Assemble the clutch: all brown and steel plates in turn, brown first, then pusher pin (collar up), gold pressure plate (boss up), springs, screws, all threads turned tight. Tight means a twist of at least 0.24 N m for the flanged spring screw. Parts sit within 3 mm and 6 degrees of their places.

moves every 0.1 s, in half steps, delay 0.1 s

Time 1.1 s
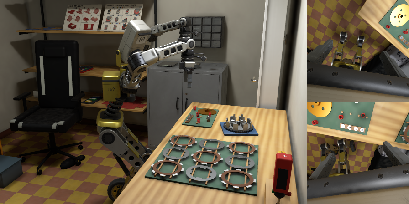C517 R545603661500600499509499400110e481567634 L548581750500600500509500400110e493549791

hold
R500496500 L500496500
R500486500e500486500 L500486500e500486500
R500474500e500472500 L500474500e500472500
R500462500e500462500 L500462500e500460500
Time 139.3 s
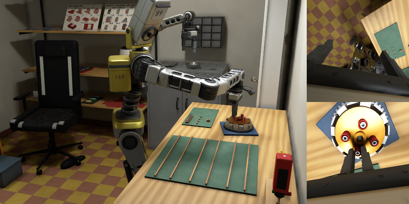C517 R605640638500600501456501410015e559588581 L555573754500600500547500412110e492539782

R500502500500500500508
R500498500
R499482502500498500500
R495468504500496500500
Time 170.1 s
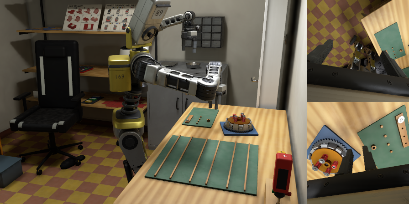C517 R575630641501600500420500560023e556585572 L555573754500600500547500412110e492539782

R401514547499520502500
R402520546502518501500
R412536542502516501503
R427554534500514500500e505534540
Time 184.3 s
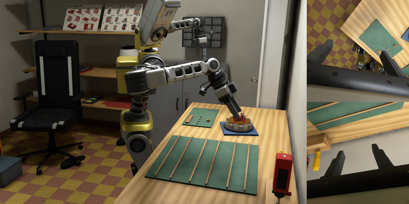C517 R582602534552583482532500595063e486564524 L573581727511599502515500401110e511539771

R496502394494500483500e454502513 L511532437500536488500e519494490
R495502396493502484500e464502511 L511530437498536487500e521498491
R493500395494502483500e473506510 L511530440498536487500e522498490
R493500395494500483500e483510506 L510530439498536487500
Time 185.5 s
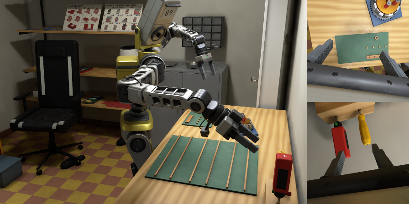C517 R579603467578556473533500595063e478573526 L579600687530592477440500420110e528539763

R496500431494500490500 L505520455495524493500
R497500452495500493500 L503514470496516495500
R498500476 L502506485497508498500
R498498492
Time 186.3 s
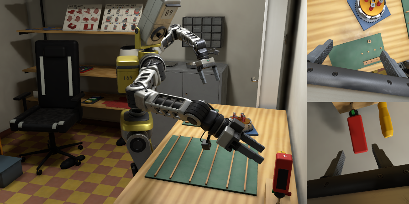C517 R578603453582550471533500594063e487578524 L580604678530590468427500431110e534542760

R545526489501498498500
R553532484
R556534483
R550530485499500502500
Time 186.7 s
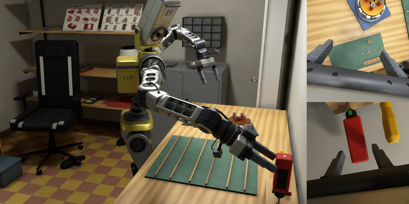C517 R589609451582550473532499595063e497577523 L580604678530590468427500431110e534542760

R538522485
R528514488
R516508493
hold
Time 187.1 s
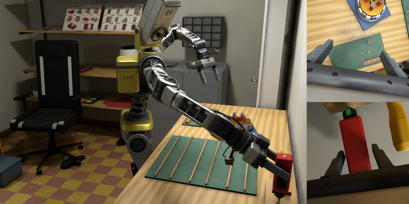C517 R596613448582550473532500595063e512574523 L580604678530590468427500431110e534542760

hold
R500500500500500500462
R500500500
hold
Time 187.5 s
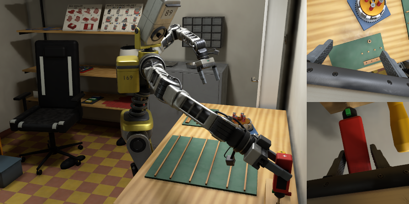C517 R596614448582550473532500595042e514573524 L580604678530590468427500431110e534542760

hold
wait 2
R500488500
R500474500
R499452502
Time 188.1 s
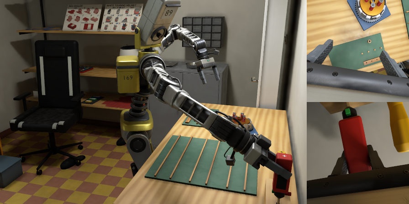C517 R596613448582550473531500595042e514573523 L580604678530590468427500431110e534542760

R501438503
R499432502
R500434500
R499436502
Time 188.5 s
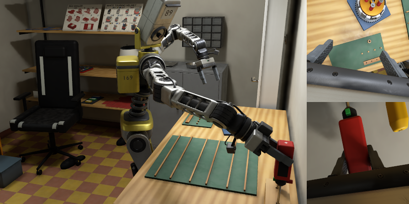C517 R596602448582550472532500595042e511573523 L580604678530590468427500431110e534542760

R497440505
R482454524501500498500
R464470544
R447482560e400548502
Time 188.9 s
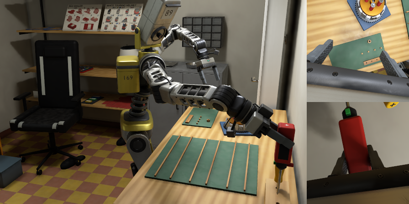C517 R595590450582550473532500595042e508574523 L581604678530590468427500431110e534542760

R444492578498498499500e396544512 Le497494498
R460496594500492500500e410536516
R485498607500486500500e435528516
R513502611500482500500e461518512
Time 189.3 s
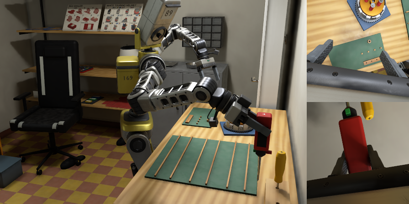C517 R584587465583549473531500595042e487583525 L580604678530590468427500431110e534541760

R530500612500480500500e480508507
R540500611500480500500e495502501
R546502609502478501500e504496498
R546500609500478500500e509494496
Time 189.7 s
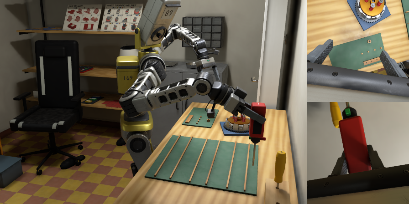C517 R589587488585550484519501598042e482586526 L580604678530590468427500431110e534541760

R544498608500480500500e512492495
R541498606500480500500e519494495
R541498606500480500500
R537498609501480498500
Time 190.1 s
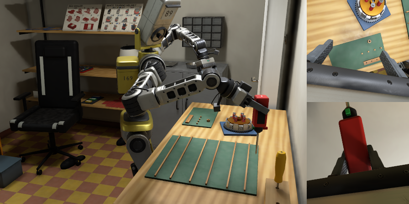C517 R598587511587550497504500600042e484585525 L580604678530590468427500431110e534541760

R534500609500480500500
R532496608500480500500
R530498609500480500500e541488493
R528498608500482500500
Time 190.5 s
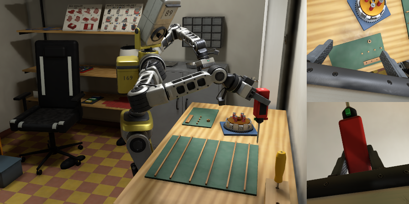C517 R606587534586550509489500599042e490581524 L580604678530590468427500431110e534541760

R525496609500482500500
R522498611500482500500
R520498610501482498500
R517500611500482500500
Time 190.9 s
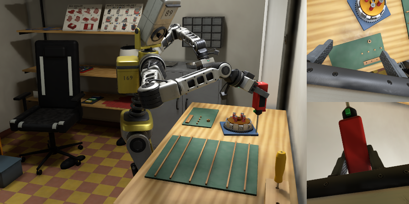C517 R612587558584550521476500597042e500577523 L580604678530590468427500431110e534541760

R515500610500482500500
R512498613500482500500
R510498612500482500500
R507498612500482500500
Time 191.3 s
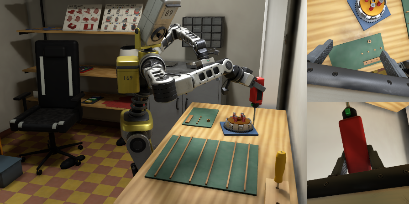C517 R615587582581550532463500593042e513571523 L580604678530590468427500431110e534541760

R507500612501484498500e574470524
R505500611501484498500
R506498610500484500500
R506502607500484500500
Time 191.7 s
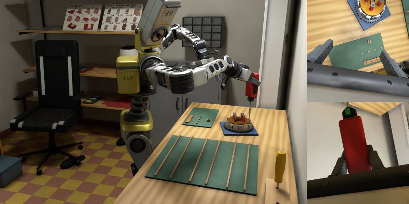C517 R617587606577549542452500588042e528565528 L580604678530590468427500431110e534541760

R506506602500484500500
R503512580500488500500
R503516550500492500500e536494525
R501514522e516498512
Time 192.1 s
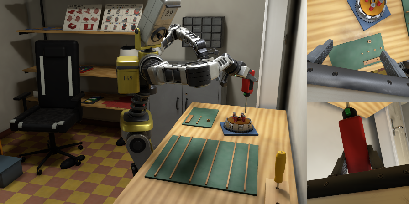C517 R618589627571550550443500582042e544562537 L581604678530590468427500431110e534541760

R499506506e503498502
hold
hold
R498502499
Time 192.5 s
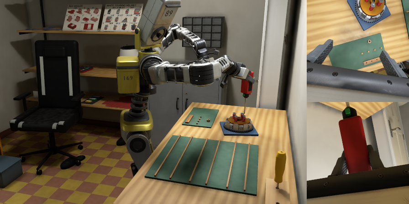C517 R618591630571549551442500581042e546561538 L580604678530590468427500431110e534541760

R499508497
R499510497
R500508500
R499504502
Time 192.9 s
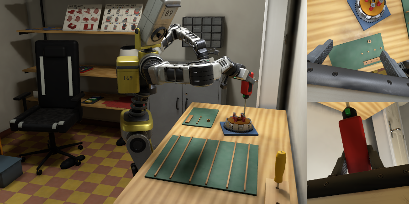C517 R618592629571550551442500581042e546562538 L580604678530590468427500431110e534541760

R500504500
hold
hold
hold
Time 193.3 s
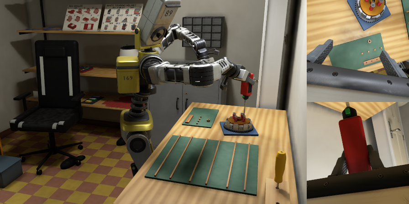C517 R618593630570549551442500581042e546563538 L580604678530590468427500431110e534541760

R500504500
R502506501
R502508501
R504510500
hold
R503512499
hold
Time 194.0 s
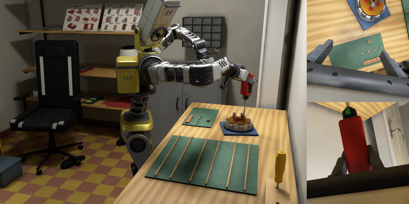C517 R618593630570550551442500581042e546563538 L580604678530590468427500431110e534541760

hold
hold
hold
hold
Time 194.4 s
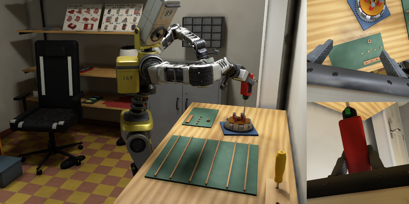C517 R618593630570549551441500581042e546563538 L580604678530590468427500431110e534541760

hold
R504512500
hold
hold
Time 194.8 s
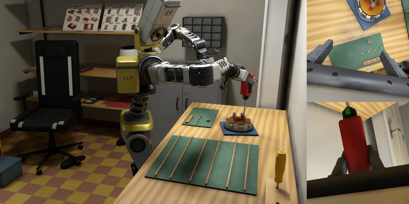C517 R618594630570550551441500581042e546563538 L580604678530590468427500431110e534541760

R503512499
hold
hold
hold
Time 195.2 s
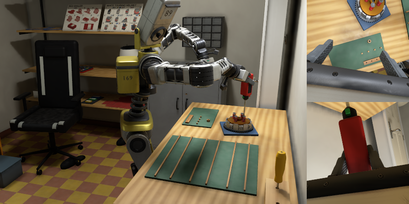C517 R618594630570549551441500581042e546563538 L580604678530590468427500431110e534541760

hold
R504512500
hold
R503512499
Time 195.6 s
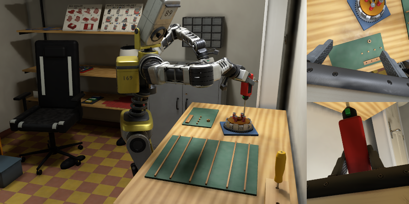C517 R618594630570550551441500581042e546563538 L580604678530590468427500431110e534541760

R503512499
hold
hold
R504514500
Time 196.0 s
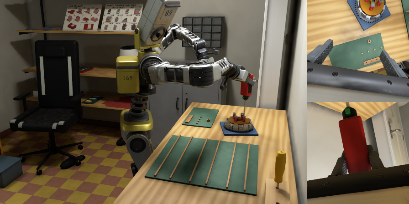C517 R618594630570549551441500581042e546563538 L580604678530590468427500431110e534541760

hold
hold
hold
hold
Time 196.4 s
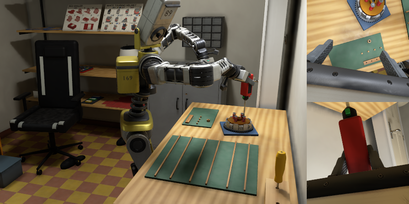C517 R618594630570550551441500581042e546563538 L580604678530590468427500431110e534541760

hold
R503514499
hold
hold
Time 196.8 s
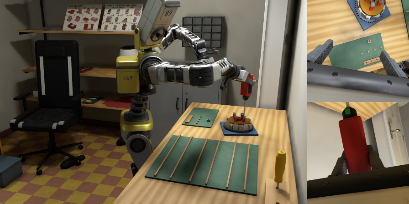C517 R618594630570550551441500581042e546563538 L580604678530590468427500431110e534541760

hold
hold
hold
hold
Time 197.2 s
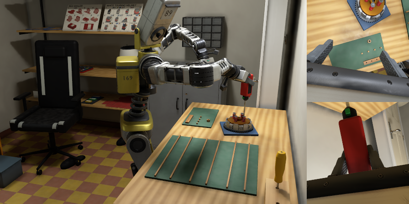C517 R618594630570549551441500581042e546563538 L580604678530590468427500431110e534541760

hold
hold
hold
hold
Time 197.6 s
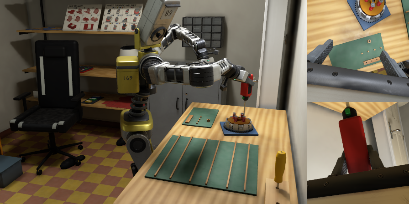C517 R618594630570549551441500581042e546563538 L580604678530590468427500431110e534541760

hold
R503512499
hold
hold
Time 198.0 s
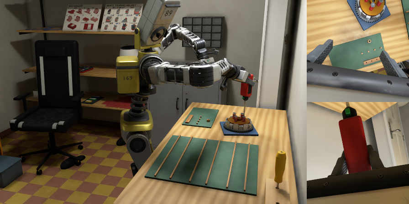C517 R618595630570549551441500581042e546563538 L580604678530590468427500431110e534541760

hold
hold
hold
hold
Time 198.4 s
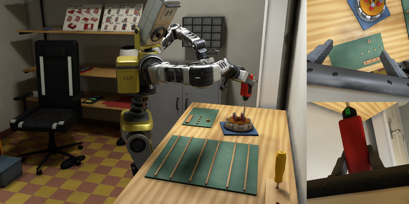C517 R618595630570549551441500581042e546563538 L580604678530590468427500431110e534541760

hold
hold
hold
hold
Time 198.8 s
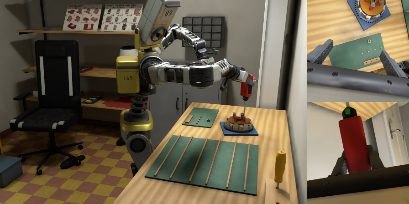C517 R618595630571549551441500581042e546564538 L580604678530590468427500431110e534541760

hold
hold
hold
hold
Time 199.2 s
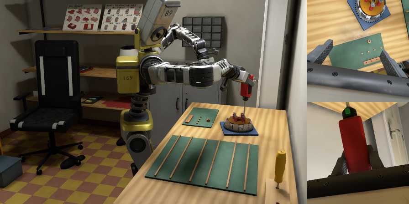C517 R618595630570549551441500581042e546563538 L580604678530590468427500431110e534541760

hold
hold
hold
hold
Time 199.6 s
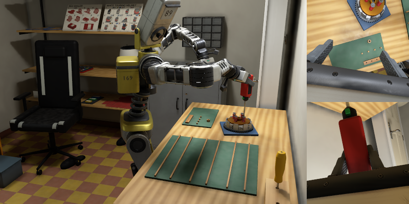C517 R618595630570549551441500581042e546563538 L580604678530590468427500431110e534541760

hold
hold
hold
R504508498500504500500
hold
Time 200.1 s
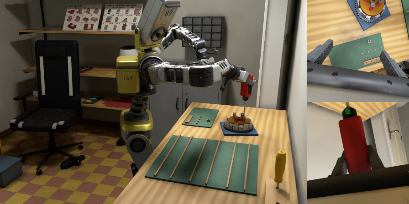C517 R618595630569549552440500580042e546563538 L580604678530590468427500431110e534541760

hold
R504508498500508500500
R504508498500510500500
hold
hold
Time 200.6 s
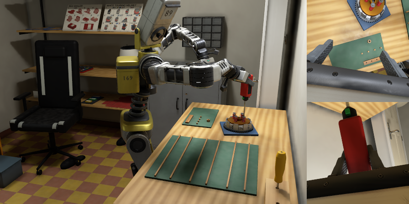C517 R618595630570549552440500580042e546563538 L580604678530590468427500431110e534541760

R504504498500502500500
R502500497500496500500
R502494497500496500500
R501488498
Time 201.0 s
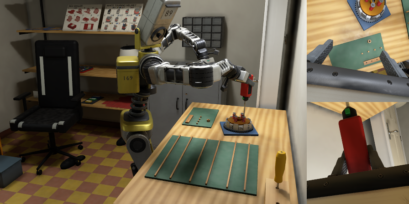C517 R618595630569549554439500579042e546563538 L580604678530590468427500431110e534541760

R498482499
R499474502
R499482511
R502486520501502498500e514488512
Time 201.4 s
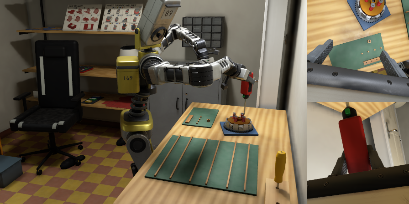C517 R618592630569549553438500579042e545562538 L580604678530590468427500431110e534541760

R502492536500504500500e530486529
R503498548500506500500e539490536
R502506540
R500512523
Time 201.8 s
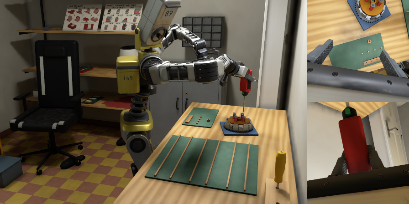C517 R619591638570549551441501581042e551560543 L580604678530590468427500431110e534541760

R500510509
hold
hold
hold
R498502499
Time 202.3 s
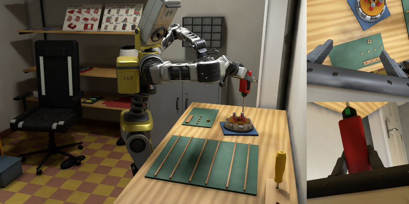C517 R619593640570549551441500581042e554561545 L580604678530590468427500431110e534541760

R498506499
R497508501
R497506501500502500500
hold
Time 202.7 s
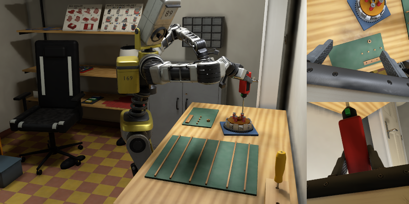C517 R619594640570549551441500581042e554562545 L580604678530590468427500431110e534541760

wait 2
R501506498
R503508499
R503510499
R503512502
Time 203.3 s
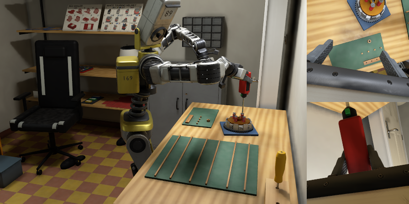C517 R619594640571549551442500581042e554562545 L580604678530590468427500431110e534541760

hold
R503512499
R503512499
hold
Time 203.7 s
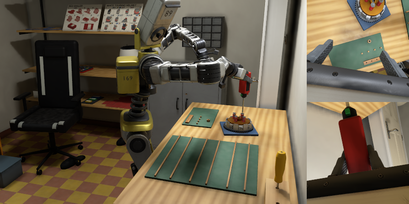C517 R619594640571549551442501581042e554562545 L580604678530590468427500431110e534541760

hold
hold
R503512499
hold
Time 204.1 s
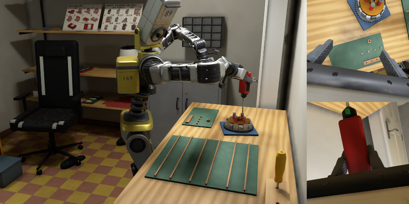C517 R619594640571549551442501581042e554562545 L580604678530590468427500431110e534541760

hold
hold
R503512499
hold
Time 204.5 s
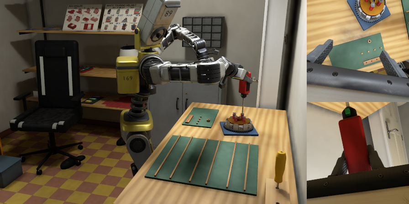C517 R619594640571549551441500581042e554562545 L580604678530590468427500431110e534541760

hold
hold
R503512499
hold
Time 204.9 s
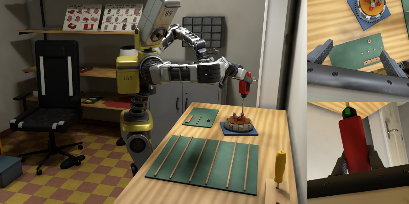C517 R619594640571549551441500581042e554562545 L580604678530590468427500431110e534541760

hold
hold
R503512499
hold
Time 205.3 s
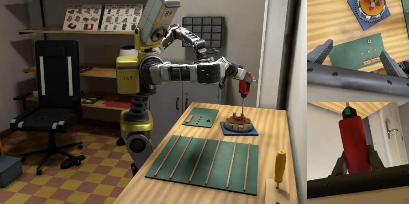C517 R619594640571549551441500581042e554562545 L580604678530590468427500431110e534541760

hold
hold
hold
hold
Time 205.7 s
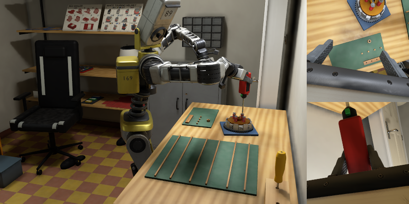C517 R619594640571549551441500581042e554562545 L580604678530590468427500431110e534541760

hold
hold
hold
hold
